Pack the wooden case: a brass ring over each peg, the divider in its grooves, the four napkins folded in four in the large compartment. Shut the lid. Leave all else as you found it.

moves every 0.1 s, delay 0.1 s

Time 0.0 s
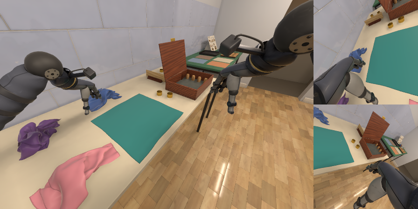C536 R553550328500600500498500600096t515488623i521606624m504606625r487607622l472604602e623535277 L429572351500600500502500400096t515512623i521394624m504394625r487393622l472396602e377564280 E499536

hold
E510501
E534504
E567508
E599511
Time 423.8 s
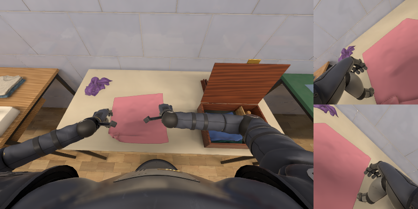C558 R507658333500600504489496599059t514510625i521584625m504584625r487585621l472587609e590602292 L428657324500600505510505401058t515490624i521416625m504416625r487416622l472413609e371588246 E500557

R496513527496499500500t501499500i500502500m500501500e489497509 L499514525495498500500l500499500
R497510519498499500500i500501500m500501500 L500511517496499499500
R499506510499500500500 L500506509
R499501504t500499500 L500502503
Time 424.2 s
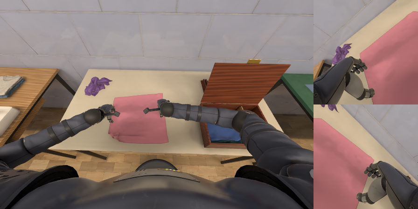C558 R506662342500600499488501599061t515509625i521585625m504585625r487586621l472588609e587601295 L428662332500600499512499401061t515491624i521415625m504415625r487415622l472412609e375592251 E500557

hold
hold
hold
R501504499 L500503500
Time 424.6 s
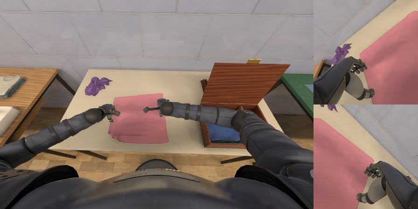C558 R506662343500600499489501599061t515508625i521585625m504585625r487586621l472588609e586601295 L428662333500600500512500401061t515491624i521415625m504415625r487415622l472412609e375593252 E500557

R501507498 L499507499
R501511498 L499512498e502502501
R501515498 L499515498
R502516498 L499515499
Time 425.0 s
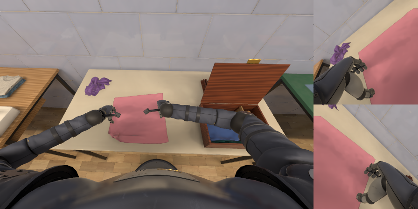C558 R506666342500600499488500599061t515508625i521585625m504585625r487586621l472588609e586602295 L427666332500600500512500401061t515491624i521415625m504415625r487415622l472412609e376594252 E500557

R501514499 L499514498
R501512499 L500512498
R500510499 L500510499
R500507500 L500507500
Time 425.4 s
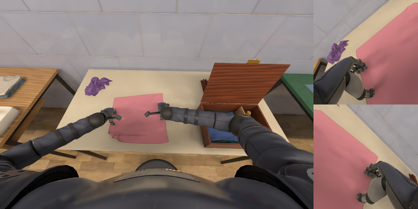C558 R506673341500600499489501599061t515508625i521585625m504585625r487586621l472588609e585605292 L427673331500600500512500401061t515491624i521415625m504415625r487415622l472412609e378597251 E500557

R500505500 L500504501
L500503500
Lm500499501
hold
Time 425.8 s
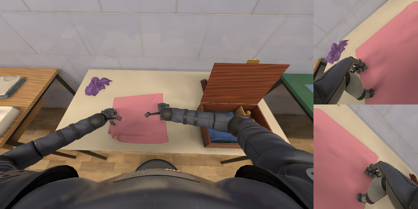C558 R506673342500600500489500599061t515508625i521585625m504585625r487586621l472588609e584606292 L427674332500600500512500401061t515491624i521415625m504415625r487415622l472412609e378597252 E500557

Rm501501501 L500502500499500500500t500501500
hold
Rt500504500i500496500m500496501r500496500l501497500 Lt500495500i500505500m500504501r500504500l500505500
Rt500505500i500495500m500495500r500495500l501496500 Lt500494500r500505500
Ri500495500m500495500r500495500l500496500 Li500505500m500505500r500505500l500505500
Rt500504500i500495500m500495500r500495500l500497500 Lt500496500i500505500m500505500r500505500l500505500
Rt500504500i500495500m500495500r500495500l500497500 Lt500496500i500505500m500505500r500505500l500505500
